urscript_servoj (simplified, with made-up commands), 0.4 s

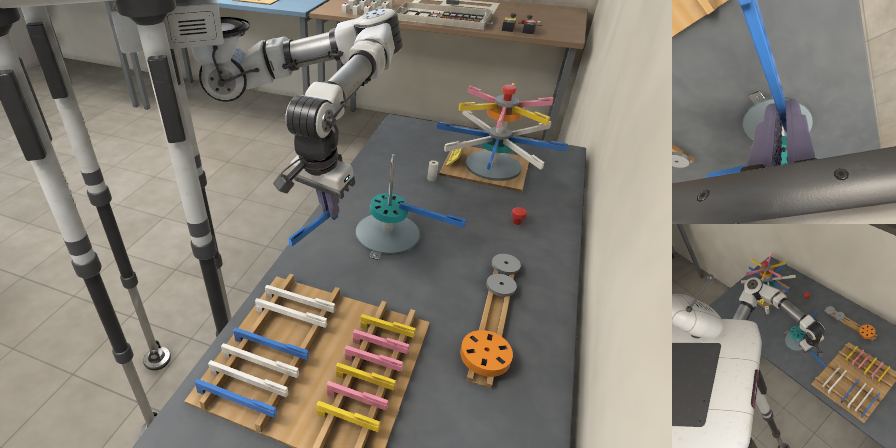R joints 15 105 89 119 79 97 8, 388 -377 952, 18 14 -97, -62 78 0, 7. Torso joints 627. Base. Camera 187 -1162 1538, 21 76 -61, 96 -27 -1
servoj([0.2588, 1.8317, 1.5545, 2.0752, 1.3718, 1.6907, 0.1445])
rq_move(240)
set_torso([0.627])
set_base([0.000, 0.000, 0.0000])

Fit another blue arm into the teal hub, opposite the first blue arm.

servoj([-0.1040, 1.7628, 1.4589, 2.2724, 1.5412, 1.6471, 1.0245])
rq_move(255)
set_base([0.000, 0.000, -0.0001])
